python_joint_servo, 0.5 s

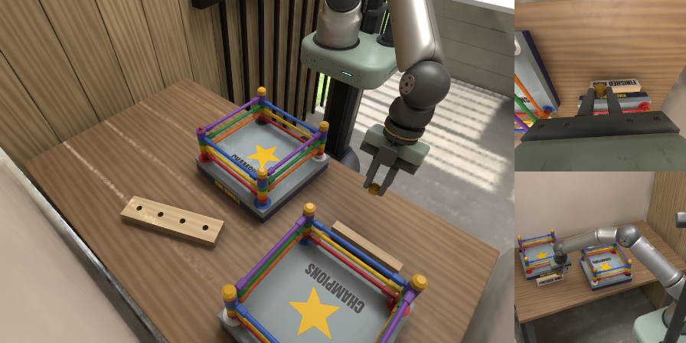R joints -38 49 8 75 -22 47 55, 562 429 137, 26 1 -97, -3 100 0, 22. Torso joints 505. Base. Camera 1035 531 654, -49 -46 -74, -67 74 -2
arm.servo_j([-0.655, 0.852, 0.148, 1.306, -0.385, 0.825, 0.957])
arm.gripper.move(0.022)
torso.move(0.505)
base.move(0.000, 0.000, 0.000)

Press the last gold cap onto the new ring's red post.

arm.servo_j([-0.404, 0.699, 0.184, 1.492, -0.369, 0.765, 0.765])
arm.gripper.move(0.000)
